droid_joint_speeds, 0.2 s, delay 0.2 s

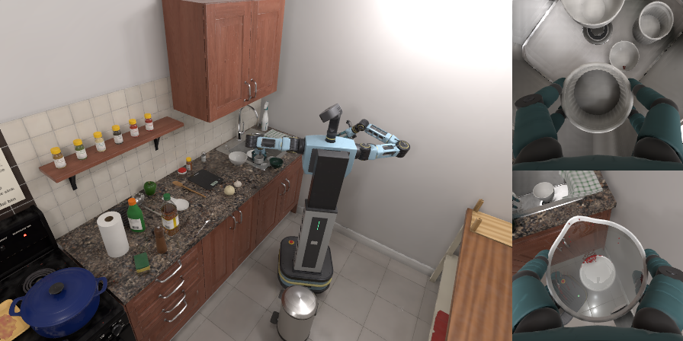R joints 88 80 -69 138 -90 64 -69, 429 -167 1167, 50 43 -75, 64 -77 -1, 112, tips 19 -67 128, 19 67 129, -19 60 133, -19 -62 132. L joints 53 93 -79 108 -108 47 -57, 430 472 904, 34 5 -94, 17 -99 1, 74, tips 19 44 131, 19 -46 131, -19 -45 131, -19 44 131. Torso joints 763. Base. Camera -1693 381 2231, 82 4 -57, 9 -99 6

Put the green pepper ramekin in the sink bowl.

[0.00, 0.00, 0.00, 0.00, 0.00, 0.00, 0.00, 0.09, 0.000, 0.000, 0.000, 0.000, 0.000, 0.000, 0.000, 0.000, 0.000, 0.000, 0.000, 0.000, -0.28, -0.43, -0.15, -0.51, -0.27, -0.40, 0.17, 0.47, 0.000, 0.000, 0.000, 0.000, 0.000, 0.000, 0.000, 0.000, 0.000, 0.000, 0.000, 0.000, 0.000, 0.000, 0.000, 0.00]
